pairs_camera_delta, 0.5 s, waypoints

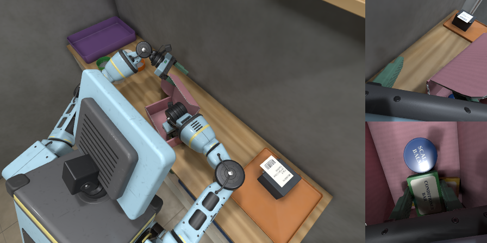R -38 52 975, -6 41 91, 86 -44 26, 50. L -3 -201 921, 79 54 29, -36 80 -49, 82. Base. Camera 890, -1 -52 -85

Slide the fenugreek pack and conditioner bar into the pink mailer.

R: position x=-1 y=+1 z=+4 rotation rx=-0.1 ry=-0.2 rz=-0.1 grip=-3 | L: position x=-38 y=-16 z=-8 rotation rx=+1.0 ry=+0.5 rz=+0.1 grip=-1 | base forward=+0 left=+0 turn_left=+0.0
